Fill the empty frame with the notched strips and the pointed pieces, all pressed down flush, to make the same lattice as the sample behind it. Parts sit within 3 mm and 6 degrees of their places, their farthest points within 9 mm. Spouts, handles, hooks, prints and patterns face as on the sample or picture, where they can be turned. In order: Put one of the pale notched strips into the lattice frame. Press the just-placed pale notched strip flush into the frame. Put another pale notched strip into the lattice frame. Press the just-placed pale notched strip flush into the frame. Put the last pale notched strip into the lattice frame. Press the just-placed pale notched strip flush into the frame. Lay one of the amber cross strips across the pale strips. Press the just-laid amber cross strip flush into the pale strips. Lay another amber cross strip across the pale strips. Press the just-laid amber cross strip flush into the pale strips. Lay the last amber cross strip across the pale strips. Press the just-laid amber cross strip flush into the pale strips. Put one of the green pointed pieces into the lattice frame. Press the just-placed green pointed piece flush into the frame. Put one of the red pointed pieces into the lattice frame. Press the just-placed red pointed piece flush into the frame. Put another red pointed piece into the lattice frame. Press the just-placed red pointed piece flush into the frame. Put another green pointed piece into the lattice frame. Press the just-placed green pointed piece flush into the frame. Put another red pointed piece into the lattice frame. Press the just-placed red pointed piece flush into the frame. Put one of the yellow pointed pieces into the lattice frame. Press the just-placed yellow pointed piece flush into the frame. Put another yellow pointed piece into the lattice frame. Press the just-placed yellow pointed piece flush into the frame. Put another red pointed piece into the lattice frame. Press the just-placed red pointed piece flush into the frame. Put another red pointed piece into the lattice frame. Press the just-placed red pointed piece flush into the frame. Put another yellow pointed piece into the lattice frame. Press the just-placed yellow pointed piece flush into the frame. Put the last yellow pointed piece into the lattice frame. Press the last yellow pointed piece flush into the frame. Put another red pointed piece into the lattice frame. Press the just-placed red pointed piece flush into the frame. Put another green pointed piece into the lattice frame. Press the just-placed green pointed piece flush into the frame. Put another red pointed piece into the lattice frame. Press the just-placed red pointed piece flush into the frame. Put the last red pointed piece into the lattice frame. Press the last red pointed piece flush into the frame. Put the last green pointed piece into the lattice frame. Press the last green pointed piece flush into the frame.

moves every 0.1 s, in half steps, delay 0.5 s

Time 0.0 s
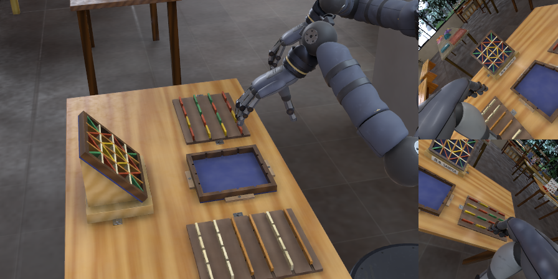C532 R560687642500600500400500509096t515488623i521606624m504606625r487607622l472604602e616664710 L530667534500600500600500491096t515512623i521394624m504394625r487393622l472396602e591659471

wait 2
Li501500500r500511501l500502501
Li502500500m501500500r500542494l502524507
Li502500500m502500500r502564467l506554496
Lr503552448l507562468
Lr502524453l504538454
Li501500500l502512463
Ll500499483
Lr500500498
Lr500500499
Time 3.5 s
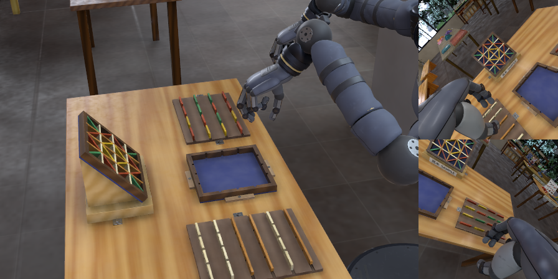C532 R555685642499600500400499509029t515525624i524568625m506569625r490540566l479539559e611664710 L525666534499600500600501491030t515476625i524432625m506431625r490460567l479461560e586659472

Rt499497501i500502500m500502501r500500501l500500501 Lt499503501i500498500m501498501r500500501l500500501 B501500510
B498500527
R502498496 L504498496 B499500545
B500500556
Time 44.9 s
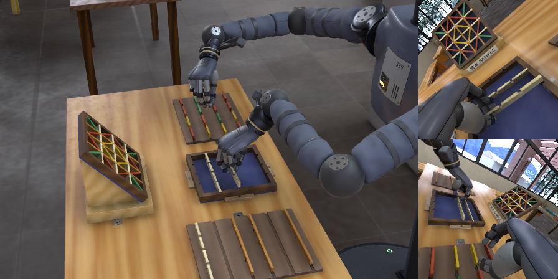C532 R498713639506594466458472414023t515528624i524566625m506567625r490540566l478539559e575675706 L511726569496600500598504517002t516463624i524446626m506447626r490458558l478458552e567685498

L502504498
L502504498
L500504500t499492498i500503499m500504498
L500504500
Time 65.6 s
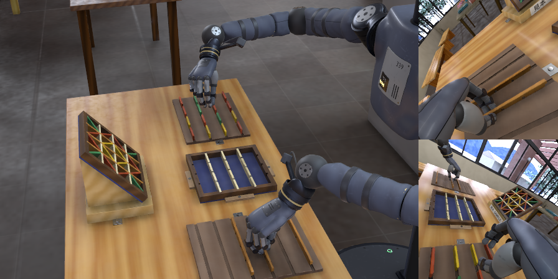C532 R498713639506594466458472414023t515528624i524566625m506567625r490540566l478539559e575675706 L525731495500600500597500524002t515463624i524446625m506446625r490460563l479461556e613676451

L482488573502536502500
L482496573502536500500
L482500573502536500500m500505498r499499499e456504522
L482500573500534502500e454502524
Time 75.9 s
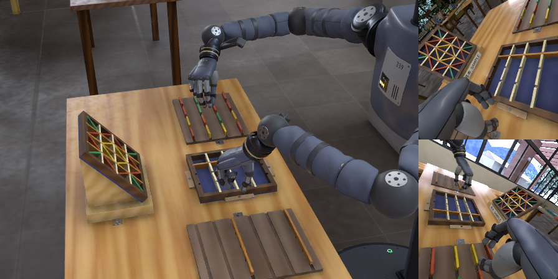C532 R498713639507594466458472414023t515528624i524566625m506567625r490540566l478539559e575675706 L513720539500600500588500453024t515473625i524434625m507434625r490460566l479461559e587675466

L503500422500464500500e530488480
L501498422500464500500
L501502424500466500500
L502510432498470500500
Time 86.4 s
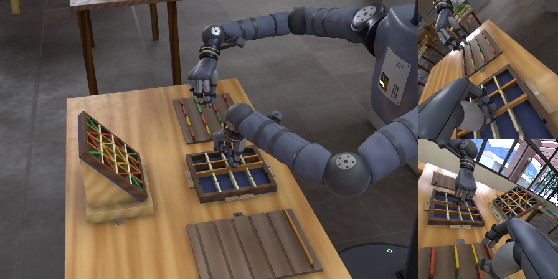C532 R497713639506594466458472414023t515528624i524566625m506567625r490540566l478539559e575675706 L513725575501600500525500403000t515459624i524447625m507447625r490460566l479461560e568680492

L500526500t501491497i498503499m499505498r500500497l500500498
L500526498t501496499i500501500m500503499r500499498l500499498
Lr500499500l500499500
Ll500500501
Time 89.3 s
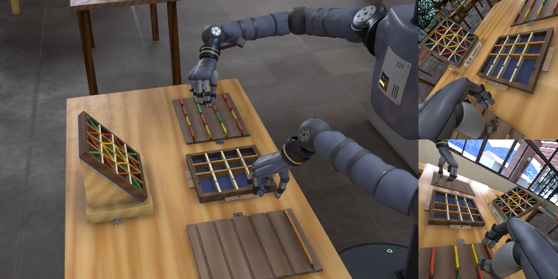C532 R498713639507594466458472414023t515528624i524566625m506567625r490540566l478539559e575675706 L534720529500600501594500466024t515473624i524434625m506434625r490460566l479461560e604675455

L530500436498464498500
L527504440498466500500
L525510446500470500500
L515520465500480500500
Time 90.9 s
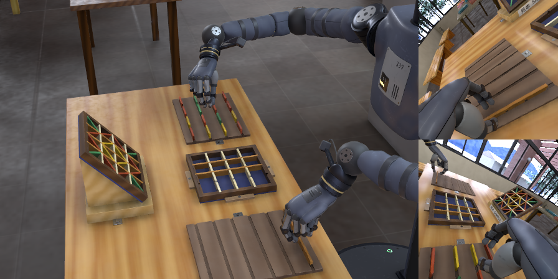C532 R498713639506594466458472414023t515528624i524566625m506567625r490540566l478539559e575675706 L548728500500600500597500524018t515470624i524437625m506437625r490460566l479461560e627670447

Lt500496500i500504500m500505500
Lt500495500i500505500m500505500
Lt500494500i500505500m500501500
Lt500499500i500505500
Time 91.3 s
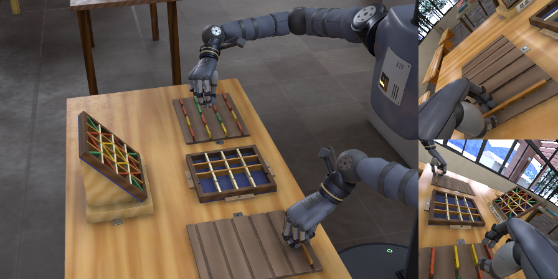C532 R498713639506594466458472414023t515528624i524566625m506567625r490540566l478539559e575675706 L547731500500600500597500524012t515468624i524441625m506443625r490460566l479461560e627671447

Lt501494498i499500499m500503498l500500499
L500502500t501491497i499501498m500506497r500500497l500500497
L502486500
L502466502500502500500i500503499m499506498r500500497l501500497
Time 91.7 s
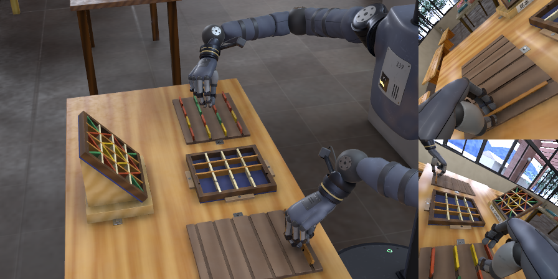C532 R498713639506594466458472414023t515528624i524566625m506567625r490540566l478539559e575675706 L547730500500600500597500524005t515467625i524446625m506447626r490460566l479461560e627671447

L498450504500512502500r500500497l501499497
L493444509500522502500i499504499r500500497
L484456525502530500500r500500497l500500498
L472470540502534500500r500500497l500500498
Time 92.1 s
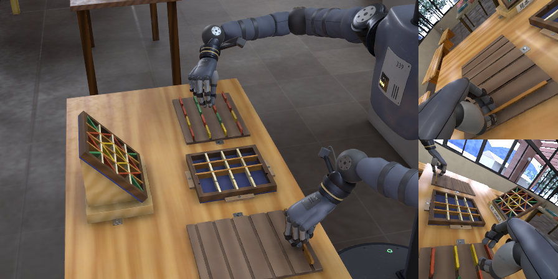C532 R498713639506594466458472414023t515528624i524566625m506567625r490540566l478539559e575675706 L547730500500600501597500524003t515465624i523447625m507447626r490460565l479461558e627671447

L468484549500536500500
L465494553500536500500e449504512
L465498551502534502500t500493498r499499499l500499499e453504512
L465498551502534502500
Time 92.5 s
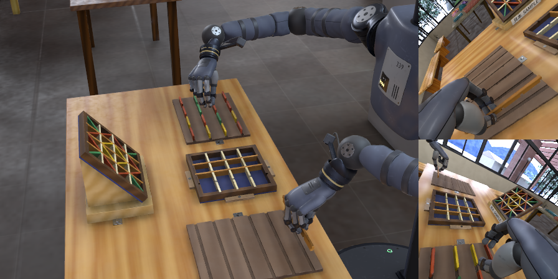C532 R498713639506594466458472414023t515528624i524566625m506567625r490540566l478539559e575675706 L547720502499600500599501513002t515464624i524447625m506448626r490460561l479460555e628668446

L467498551500536500500
L465498551500536500500r500498499
L465498553502534502500
L467498553502534502500
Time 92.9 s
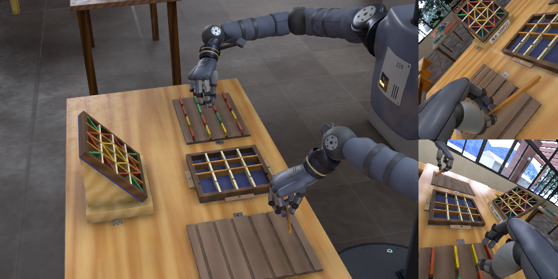C532 R497713639506594466458472414023t515528624i524566625m506567625r490540566l478539559e575675706 L538717514499600501598501482002t515464624i523447625m506448626r490460558l479460553e617669449

L467498551500534502500
L465498551500536502500
L465498551502536500500
L465498551502534500500
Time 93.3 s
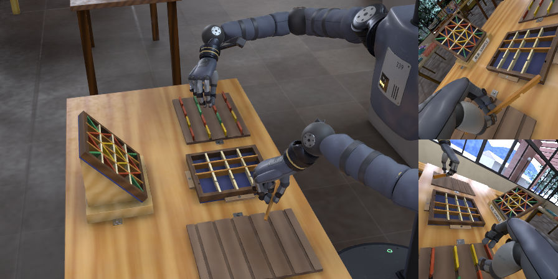C532 R498713639506594467458472414023t515528624i524566625m506567625r490540566l478539559e575675706 L531716524499600501591501459002t515464624i523447625m506448626r490458558l478459552e608671452

L465498551500534502500
L467498551500536502500t499493498i500503499l500499500
L467498551500536502500
L465498551502534502500
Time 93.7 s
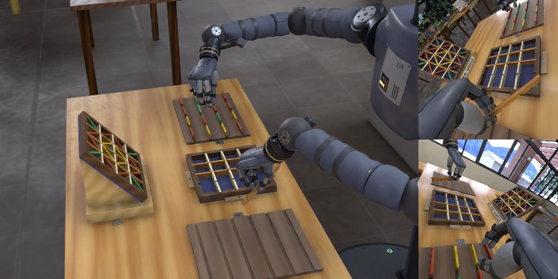C532 R498713639506594467458472414023t515528624i524566625m506567625r490540566l478539559e575675706 L523716537499600502574502433002t515464624i523447625m506448626r490458557l478459552e594673460

L465500551502534502500
L466504549500534502500e453500558
L470512544500534502500e457502558
L477524534500530500500e467510553
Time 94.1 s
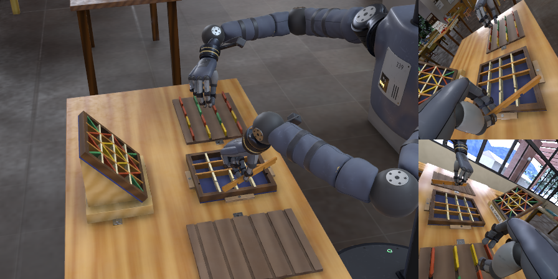C532 R498713639506594467458472414023t515528624i524566625m506567625r490540566l478539559e575675706 L516716547499600503557502418002t515464624i524447625m506448626r490458557l478459552e585674467

L488532519500518500500
L497532506
L500520498
L500506498
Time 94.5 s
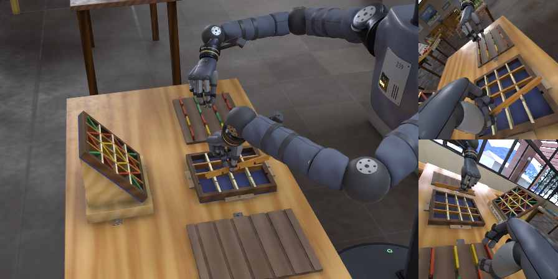C532 R498713639506594467458472414023t515528624i524566625m506567625r490540566l478539559e575675706 L508717560499600503530503405002t515464624i524447625m506448626r490457557l478458552e572675483

L500500500500500500500
hold
L500500502500502500500
L499506506494510499500
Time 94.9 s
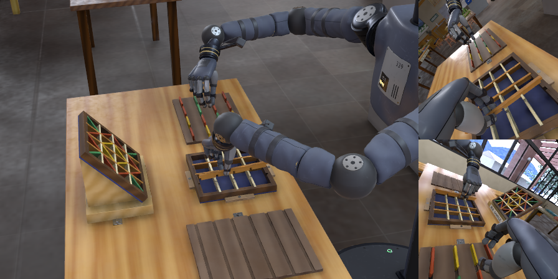C532 R497713639506594466458472414023t515528624i524566625m506567625r490540566l478539559e575675706 L506723562500600503522503402002t515464624i524447625m506448626r490457557l478458552e570678487

L499512512488516499500
L497510510
L498508504496504502500
L500506498
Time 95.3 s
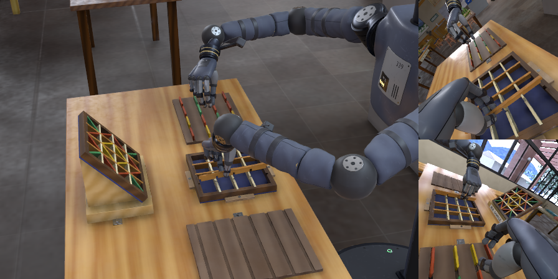C532 R498713639506594466458472414023t515528624i524566625m506567625r490540566l478539559e575675706 L506723562500600503521503402002t515464624i524447625m506448626r490457557l478458552e570679487

L502506498500500500500
L502510498
L500514500
Lt499493498i499502499m500506497
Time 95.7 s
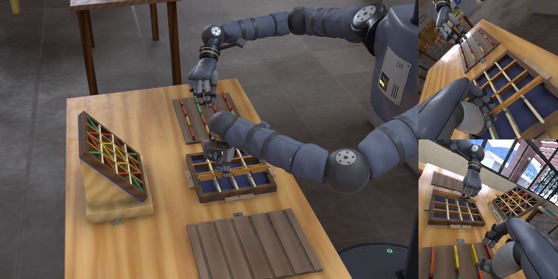C532 R497713639507594466458472414023t515528624i524566625m506567625r490540566l478539559e575675706 L506725564500600498514498401002t515464624i524447625m506448626r490457557l478458552e568678491

hold
hold
L502502496514498503500
L503504492528498504500
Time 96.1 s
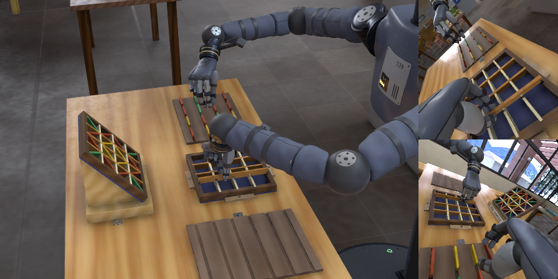C532 R498713639506594466458472414023t515528624i524566625m506567625r490540566l478539559e575675706 L506727564500600497514497401002t515464624i524447625m506448626r490457557l478458552e568679492

L503504490530498505500
L501504492524500504500
L503504492514500503500
L503504492
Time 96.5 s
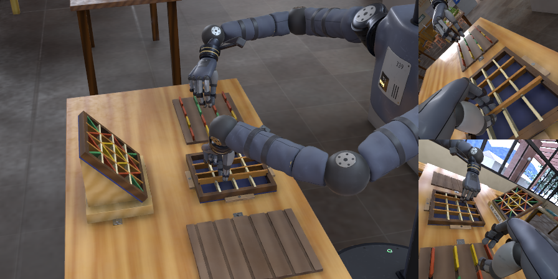C532 R497713639506594466458472414023t515528624i524566625m506567625r490540566l478539559e575675706 L506728564499600501514501401002t514464624i524447625m507448626r490457557l478458552e569681491

L503506490
L503506490498500498500
L500506496484500495500
L500508502470500493500e472462518
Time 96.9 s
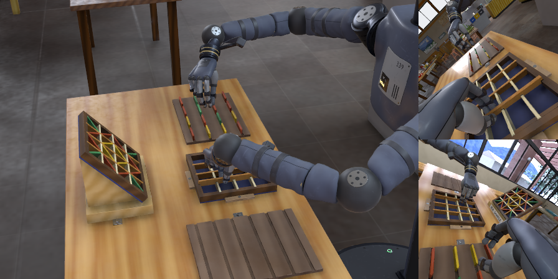C532 R498713639506594466458472414023t515528624i524566625m506567625r490540566l478539559e575675706 L506729562496598519515519403002t514464624i524446625m507448626r490457557l478458552e574687486

L499508506466500493500
L497506508468500493500
L498506504478500496500
hold
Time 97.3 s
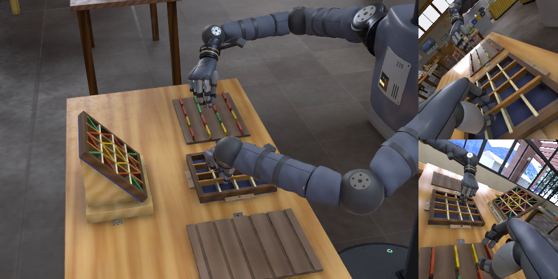C532 R498713639506594466458472414023t515528624i524566625m506567625r490540566l478539559e575675706 L506729562497599515515515402002t514462624i524445625m507446626r490457557l478458552e573686487

hold
L500504498t500495499i500501500m499505498
L500502498t500498500m500502499
Lt500501500i500499500m500499500
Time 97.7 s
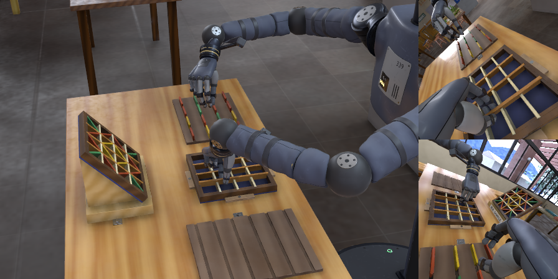C532 R498713639506594466458472414023t515528624i524566625m506567625r490540566l478539559e575675706 L506729563501600494515494401002t514464624i523447625m507448625r490457557l478458552e568679492

L500502498t500502500i500498500m500498500
L500498498t500503500i500496500m500497500
L500490498t500504500i500496500m500496500
L500482500t500501500
L502480500502498500500m500496500r500501501l500501501
L506484499508488501500i500498501m500496500r500502504l500502504
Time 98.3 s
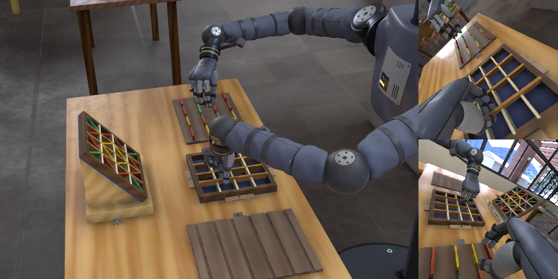C532 R498713639506594466458472414023t515528624i524566625m506567625r490540566l478539559e575675706 L506729563501600494515494401004t514466625i524446625m507447626r490457557l478458552e567679492

L510490495512482503500t501499500r500501504l500500503
L508496495508486503500r500501503l500500503
Li500499500r500500502l500500503
Lr500500502l500500502
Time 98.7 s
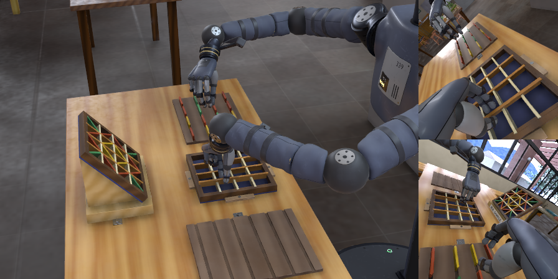C532 R498713639506594466458472414023t515528624i524566625m506567625r490540566l478539559e575675706 L506727562501600494515494401011t514469625i524442625m507443626r490457557l478458552e567678492

Lr500500502
Lt500495500i500505500m500505500r500501504l501501502
Lt500494500i500506500m500506500
L500502500t500494500i500506500m500506500r500500502
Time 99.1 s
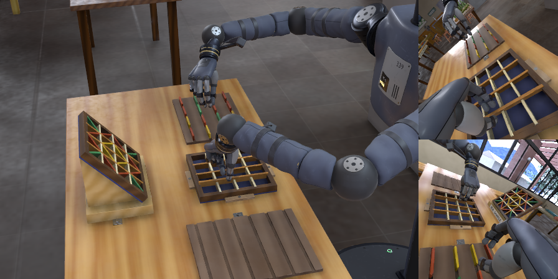C532 R498712639506594467458472414023t515528624i524566625m506567625r490540566l478539559e575675706 L508725562500600500525500403013t515467625i524440626m507439626r490459562l478460556e570679487

L500504502500502498500t500494500i500507500m500506500
L500508502i500504500m500503500
L500516500t501491497i499506498m499505498r500500499
L500526500t501487495i498508497m499507497r500500497l500500498
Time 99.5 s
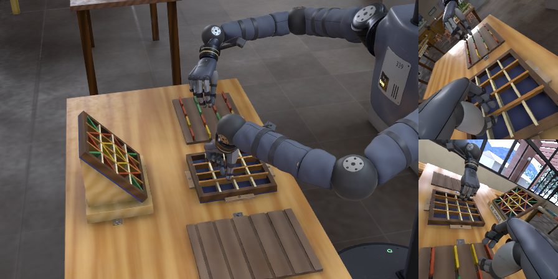C532 R498713639506594466458472414023t515528624i524566625m506567625r490540566l478539559e575675706 L508725562500600500525500403009t515465625i524442626m507442626r490460565l478460559e570679487

L500532498t501491497i499503498m499504498
L500530496500500500500l501500497
L502526496m500503499r500499499
L500526496
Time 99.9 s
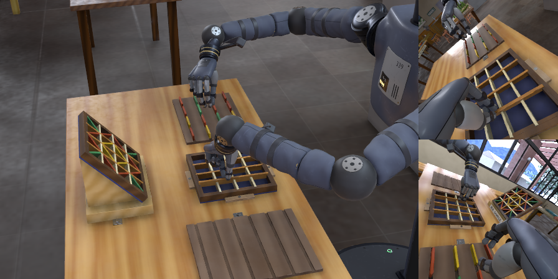C532 R498713639506594466458472414023t515528624i524566625m506567625r490540566l478539559e575675706 L507726562501600500524500403000t515459625i524449626m507448625r490460566l478461559e570679487

hold
hold
R493504509 L500514498t501492497i501499500
R488508519502504498500 L500500500500500498500t501497499i501496501m500498500l500500501e500494496
